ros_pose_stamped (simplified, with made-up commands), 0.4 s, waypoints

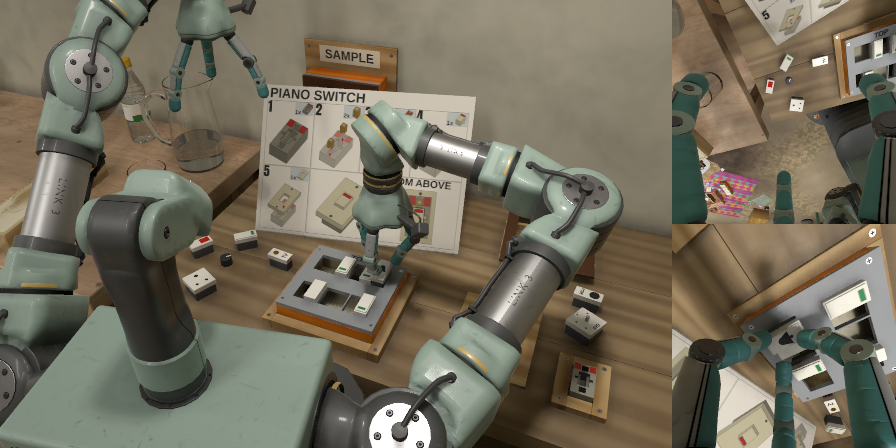R 448 -132 94, 1 0 -100, -30 95 0, 30, tips 0 -22 146, 19 11 146, -21 12 146. L 549 168 341, 0 0 -100, 0 -100 0, 142, tips 0 82 147, 71 -41 147, -71 -41 147. Base. Camera -273 -247 707, 78 21 -59, 23 -97 -4
right_pose: {position: {x: 0.4476, y: -0.1318, z: 0.0942}, orientation: {x: -0.153, y: 0.988, z: -0.001, w: 0.004}}
right_gripper: {position: 0.0301}
right_thumb: {thumb_x: 0.0000, thumb_y: -0.0221, thumb_z: 0.1463}
right_index: {index_x: 0.0195, index_y: 0.0112, index_z: 0.1462}
right_middle: {middle_x: -0.0213, middle_y: 0.0121, middle_z: 0.1463}
left_pose: {position: {x: 0.5486, y: 0.1685, z: 0.3410}, orientation: {x: -1.000, y: 0.000, z: 0.001, w: 0.000}}
left_gripper: {position: 0.1421}
left_thumb: {thumb_x: 0.0000, thumb_y: 0.0820, thumb_z: 0.1466}
left_index: {index_x: 0.0711, index_y: -0.0410, index_z: 0.1465}
left_middle: {middle_x: -0.0711, middle_y: -0.0410, middle_z: 0.1465}
base: {forward: 0.0000, left: 0.0000, turn_left: 0.000}

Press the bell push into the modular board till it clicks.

right_pose: {position: {x: 0.4469, y: -0.1327, z: 0.0927}, orientation: {x: -0.153, y: 0.988, z: -0.001, w: 0.002}}
right_gripper: {position: 0.0179}
right_thumb: {thumb_x: 0.0000, thumb_y: -0.0157, thumb_z: 0.1463}
right_index: {index_x: 0.0136, index_y: 0.0082, index_z: 0.1463}
right_middle: {middle_x: -0.0152, middle_y: 0.0092, middle_z: 0.1465}
left_pose: {position: {x: 0.5490, y: 0.1684, z: 0.3408}, orientation: {x: -1.000, y: 0.000, z: 0.001, w: 0.000}}
